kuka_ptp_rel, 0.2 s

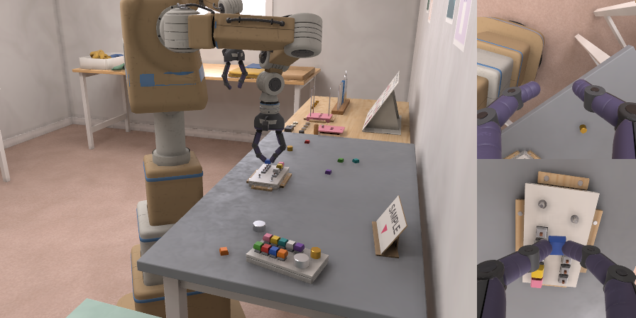R joints 90 22 -113 119 -70 -11 35, 283 -180 922, -1 0 -100, -87 50 0, 9, tips 0 -12 145, 0 13 145. L joints 123 50 -121 129 -74 13 5, 306 321 1062, 0 1 -100, 94 33 0, 32, tips 0 24 147, 0 -24 147. Torso joints 599. Base. Camera -132 -1377 1378, 24 91 -34, 97 -26 -1

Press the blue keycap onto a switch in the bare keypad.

R: PTP_REL {A1 -0.07, A2 -6.02, A3 0.47, A4 -4.28, A5 0.13, A6 1.37, A7 4.96}
R: GRIP(0.0)
L: PTP_REL {A1 0.24, A2 -0.01, A3 0.10, A4 0.03, A5 -0.12, A6 0.28, A7 0.04}
L: GRIP(31.9)
SET_torso({t1 -1.4})
